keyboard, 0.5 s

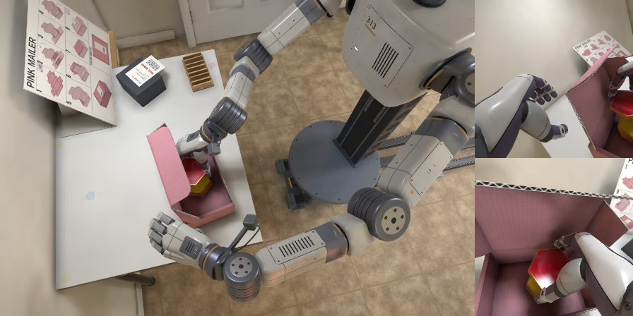R -151 856 335, -5 91 -40, -99 0 13, 88, tips 15 -4 125, 24 98 126, 6 100 126, -10 43 56, -22 42 51. L -162 753 161, -42 80 42, 79 55 -26, 54, tips 15 -12 124, 21 -81 125, 4 -82 125, -13 -82 121, -28 -84 109. Camera 1761, -2 92 40, 100 2 0

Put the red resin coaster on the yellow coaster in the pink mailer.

R> d3 f31 s2 i1 e1 x15
